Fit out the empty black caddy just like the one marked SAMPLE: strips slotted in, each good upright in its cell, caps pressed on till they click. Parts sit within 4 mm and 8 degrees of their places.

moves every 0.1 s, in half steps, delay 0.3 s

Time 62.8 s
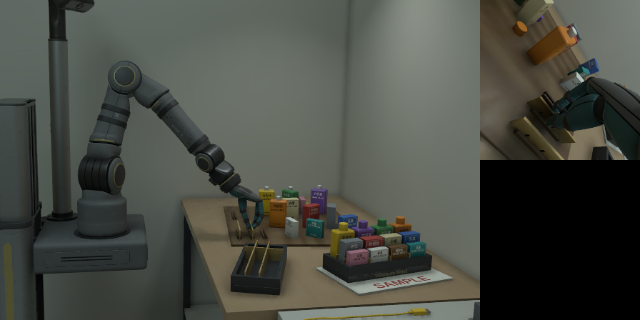C508 R511604641506598484600495508000t513533606i518546606m503546606e424506649

R500482498i499498499
R502474500
R502464500
R502458500
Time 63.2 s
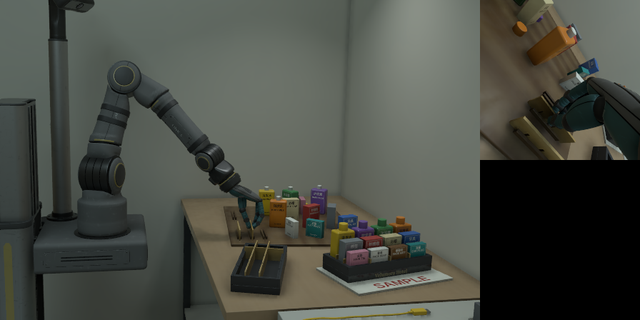C508 R511602641506598483600495508000t513534605i518547605m503547606e423506650

R502464500
R502478500
hold
hold
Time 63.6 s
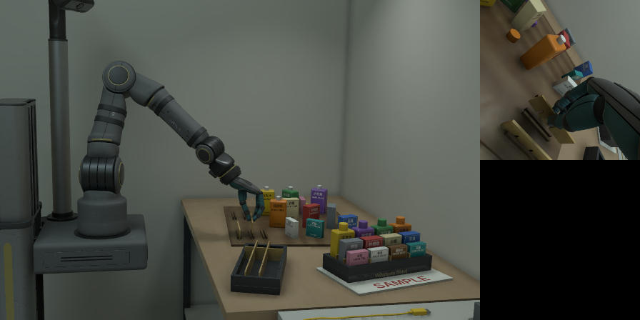C508 R511596641506598484600495508000t513534605i517547605m503547606e418507654

hold
R506480487500494500500
R514464474500486500500
R525454450500472500500
R531462433498464502500
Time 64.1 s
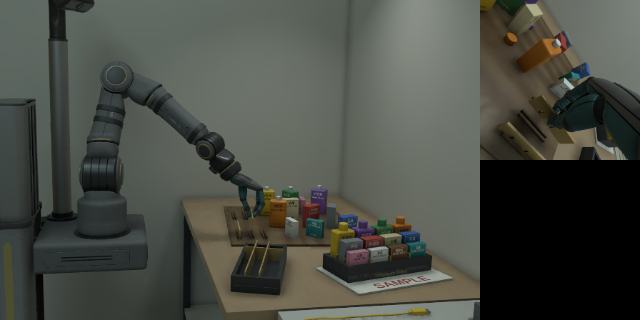C508 R511595641506598484600495508000t513534605i517547605m503547606e417507655

R530472425498464502500
R524478428498466500500e526496442
R519482435500470498500
R518484429500466498500
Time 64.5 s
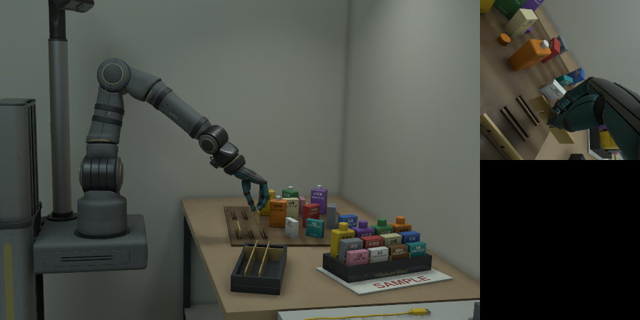C508 R515589633508598484597496524000t513534605i517547605m503547606e420504639

R518488417500462498500
R517490405500456500500
R512492399500454500500
R508494398500454500500
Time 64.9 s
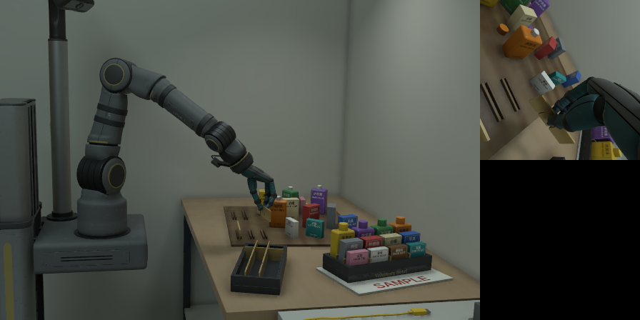C508 R518585621511598486591496542000t513534605i517547605m503547606e427505638

R502496401498454498500
R496500404498454498500
R493500408498452500500
R489502413500452500500e568552440
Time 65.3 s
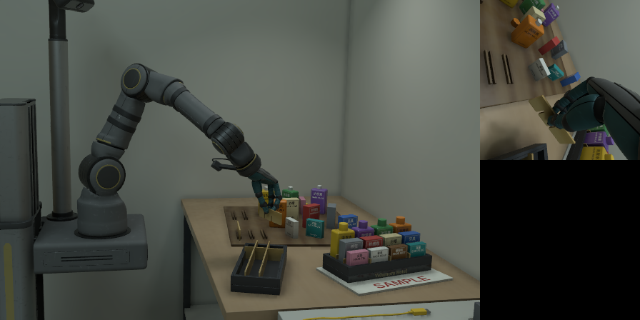C508 R521584605515598489576496565000t513534605i517547605m503547606e442511636

R486504417500454500500e559554435
R483508422500454500500
R481510426498454500500
R478514430498454500500
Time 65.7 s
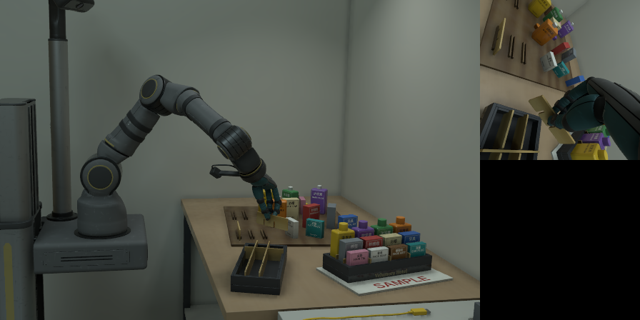C508 R520584591518598492558496582000t513534605i517547605m503547606e451517629

R476518435500454498500
R476528445500458498500
R479538454500464498500
R486536470500476500500
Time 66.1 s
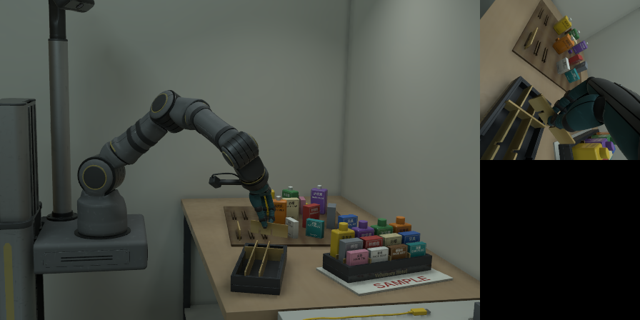C508 R516586577520598497530497595000t513534605i517547605m503547606e460528614

R492522485500486500500
hold
hold
hold
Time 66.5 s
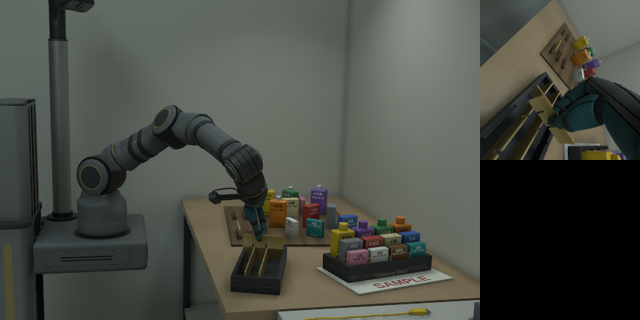C508 R513592569520598502510496599000t513534605i517547605m503547606e461536606

Rt499504499m501497499
hold
R500500500
R500506500
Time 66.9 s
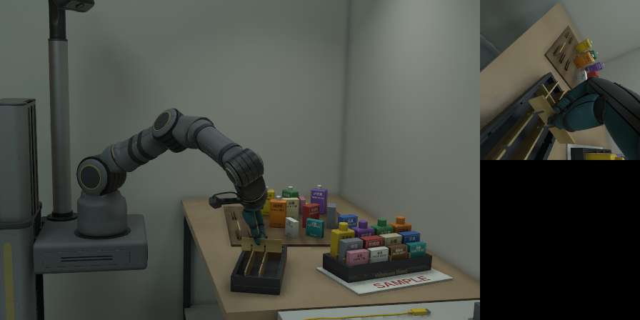C508 R513592569521598502509496600000t513534605i517547605m503547606e461536606

R500510500
R500510502
R502508502
R502508502
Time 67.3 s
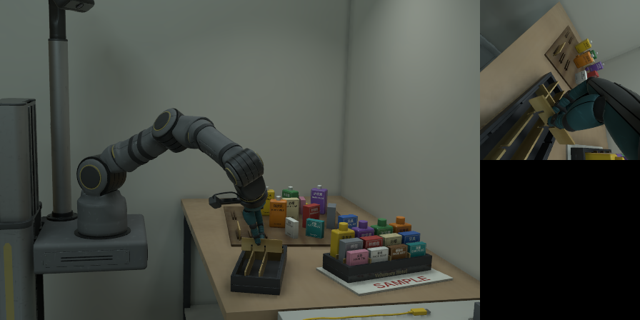C508 R513592569521598502509496600000t512534605i517547605m504546606e461536606

R502510500
hold
hold
hold
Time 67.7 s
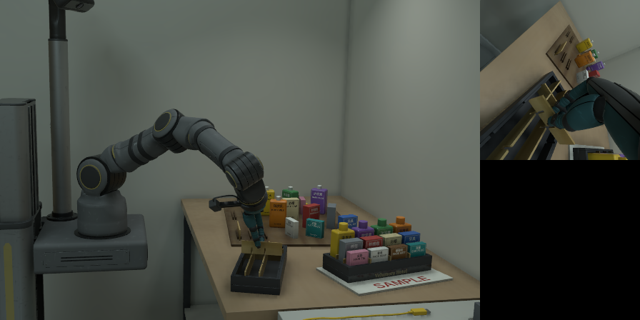C508 R513594569521598502509496600000t512534605i517547605m504546606e462536606

hold
hold
Rt501504498m500499499
R498498502
hold
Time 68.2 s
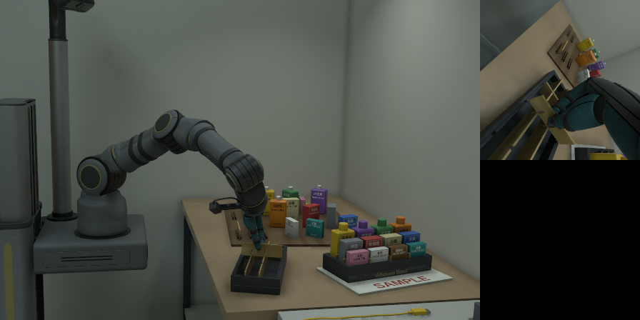C508 R513595569521598502509496600000t512534605i517547605m504546606e462536606

hold
hold
R502504500501496504500
R502508500501492506500e498512488
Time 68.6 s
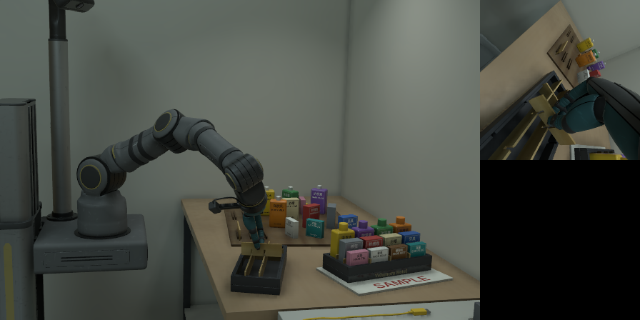C508 R513595569521598502509496600000t513534605i517547605m504546605e462536606

R502510500e498510486
R500508500e495500491
R500506502
R500506500
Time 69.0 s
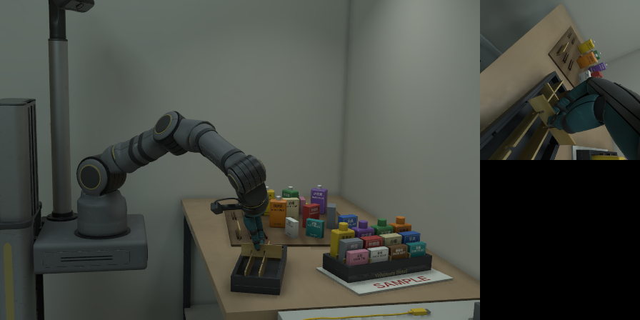C508 R513596569518598503506496600000t513534605i517547605m504546605e462538605

hold
hold
hold
R502502502
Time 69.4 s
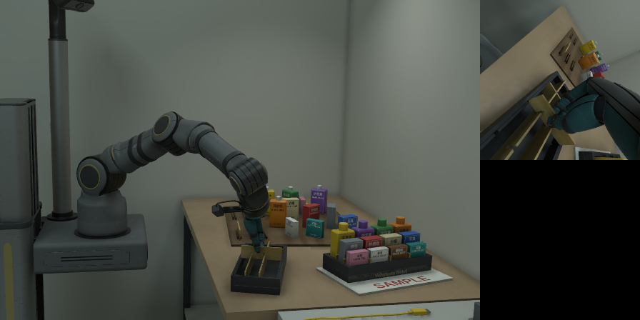C508 R513597569518598503506496600000t513534605i517547605m504546605e462537604

R502504502
R502506502
R502508502
hold
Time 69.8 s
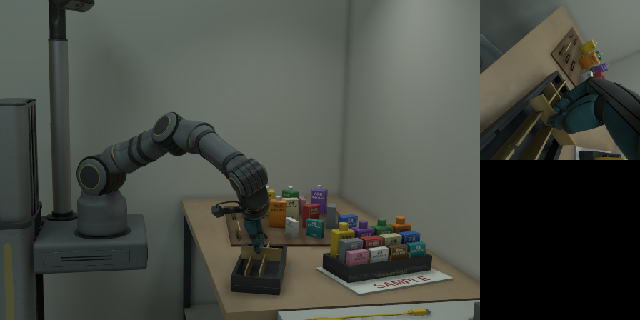C508 R513597569518598503506496600000t513534605i517547605m504546605e462538604

hold
hold
R500506500
R500510500
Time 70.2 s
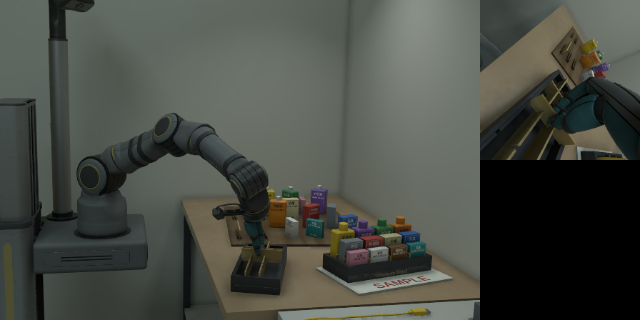C508 R513598569518598503505496600000t513534604i517547605m504546605e462538604

hold
hold
hold
hold
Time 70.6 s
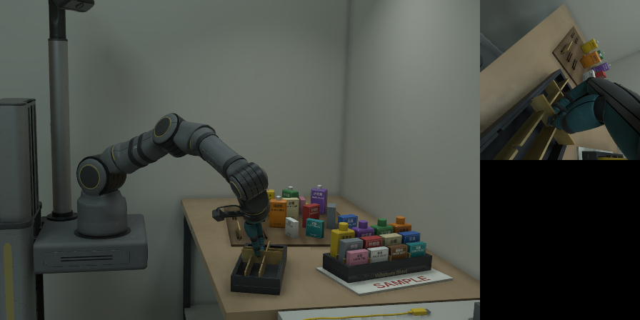C508 R513600569518598503505496600000t513534605i517547605m504546605e462538604

Rt500502500i500499500m500499500
Rt500501500i500499500m500499500
Rt500499500i500501500m500501500
Rt500498500i500502500m500502500
Rt500498500i500503500m500503500
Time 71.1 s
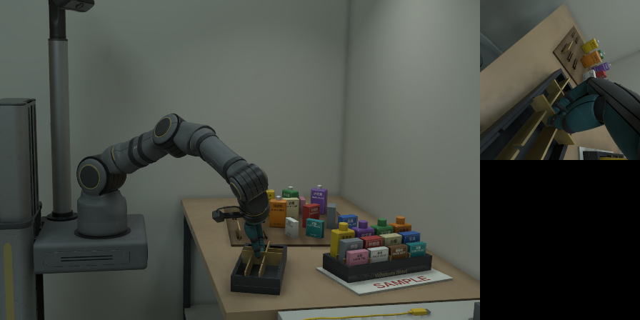C508 R513600569518598503505496600001t513534605i517547606m504546605e462538604

Rt500497500i500503500m500503500
Rt500494500i500505500m500505500
Ri500503500
hold
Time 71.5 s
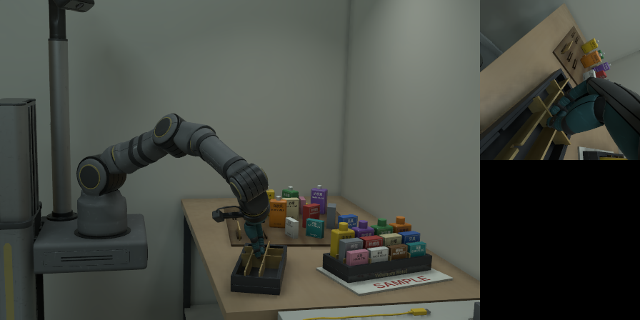C508 R513600569518598503505496600005t513532605i517549606m504549605e462538604

hold
hold
hold
R500494502
R500482502
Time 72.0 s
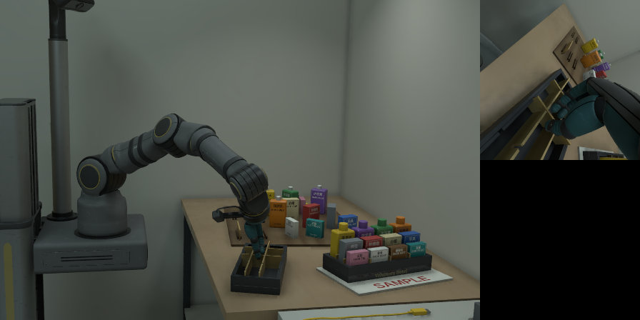C508 R513600569518598503505496600014t513526605i517553606m504553605e462538604

R500478502
R500482500
hold
hold
hold
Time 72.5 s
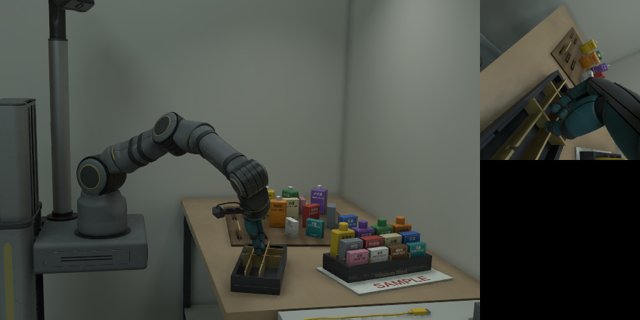C508 R513597570518598503506496600014t513526605i517553606m504553605e462537604

R506484515500508500500
R513470534500516502500
R523462561501530504500
R528468581501538506500
R530476597501544506500
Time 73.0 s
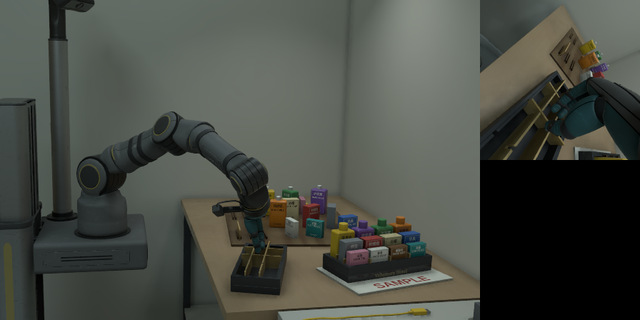C508 R513596570518598503506496600014t513526605i517553606m504553605e461537604

R528482607503546506500
R525486616503546506500e460440587
R521488620503546506500e451444584
R518492625503546504500e445446579
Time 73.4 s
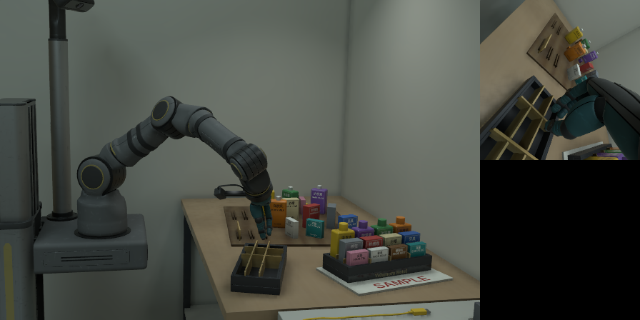C508 R518591584515599499529496596014t513526605i517553606m504553605e457524619

R516494625505544503500
R511496620505542503500
R507496606505536503500
R502498570
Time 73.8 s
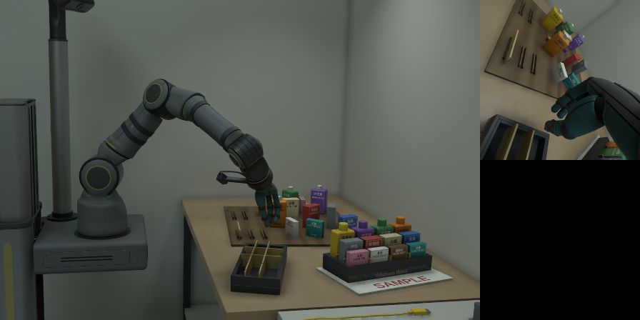C508 R522589605512599497555496584014t513526605i517553606m504553605e448515632

R501498534
R501500508500502500500
hold
hold
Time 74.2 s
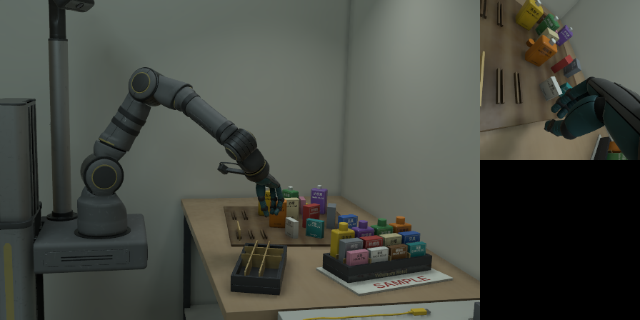C508 R522588621510599497569496572014t513526605i517553606m504553605e441510637

B500499500
B497492500
B493479500
B488463500
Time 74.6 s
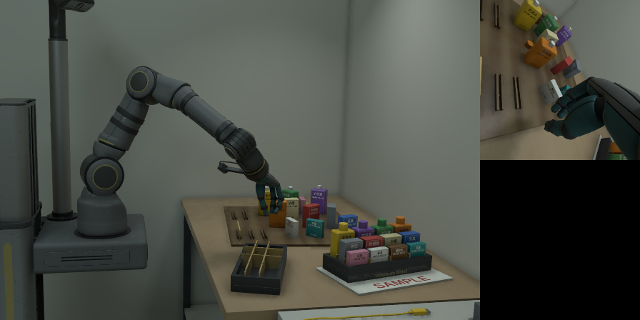C508 R523588622510599497570496571014t513526605i517553606m504553605e440510637

B485450500
B482443500
B481441500
B482444500
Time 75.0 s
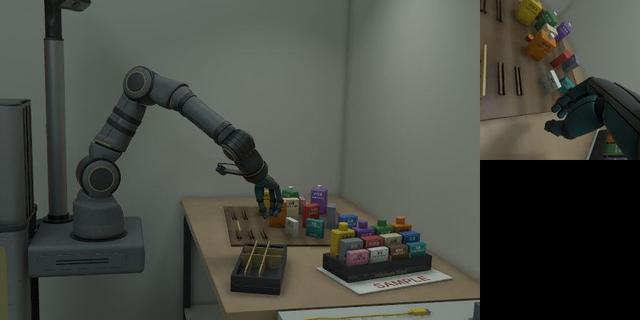C508 R521588609510599497570496571014t513526605i517553606m504553605e439510624

B485451500
B489463500
B493479500
hold
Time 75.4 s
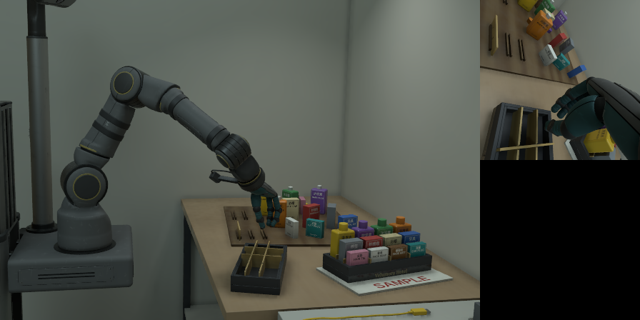C508 R518588585510599497570495571014t513526605i517553606m504553605e436510601

hold
hold
hold
hold
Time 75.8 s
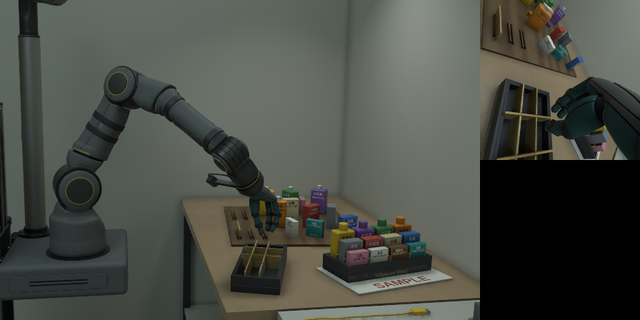C508 R517588580510599497570495571014t513526605i517553606m504553605e435510596

hold
hold
R500500530500510500500
R499500563502520502500
R496500600502530502500
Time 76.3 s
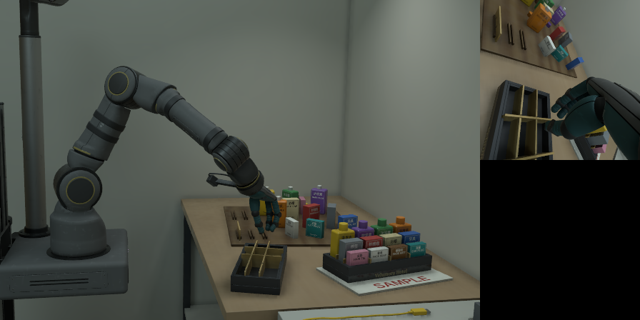C508 R518588580510599497570496571014t513526605i517553606m504553605e435510596

R492502614505534503500
R487504621504536501500
R481504624504538501500
R475506623504540501500
